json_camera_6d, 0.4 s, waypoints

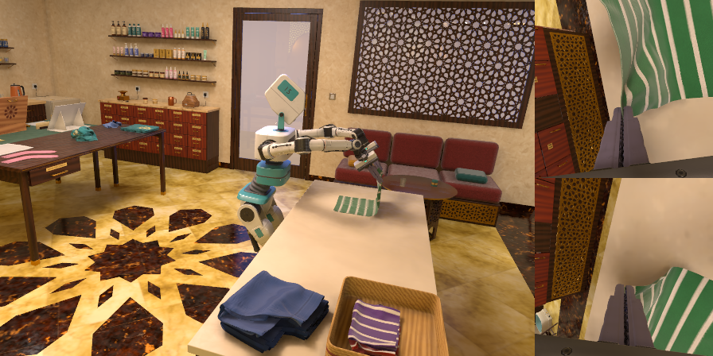R 633 14 2170, 61 76 23, -78 54 30, 2. L 703 -57 2409, 53 85 -8, -74 50 46, 2. Base. Camera 857, 5 -95 -30
{"right": {"position": [0.633, 0.014, 2.170], "rotation": [-0.101, 0.363, -0.926, -0.784, 0.545, 0.299], "gripper": 0.002}, "left": {"position": [0.703, -0.057, 2.409], "rotation": [-0.427, 0.182, -0.886, -0.736, 0.499, 0.457], "gripper": 0.002}, "base": [0.000, 0.000, 0.000]}

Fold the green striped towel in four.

{"right": {"position": [0.635, 0.016, 2.170], "rotation": [-0.103, 0.364, -0.926, -0.783, 0.545, 0.301], "gripper": 0.000}, "left": {"position": [0.705, -0.056, 2.409], "rotation": [-0.427, 0.183, -0.886, -0.734, 0.502, 0.457], "gripper": 0.003}, "base": [0.000, 0.000, 0.000]}
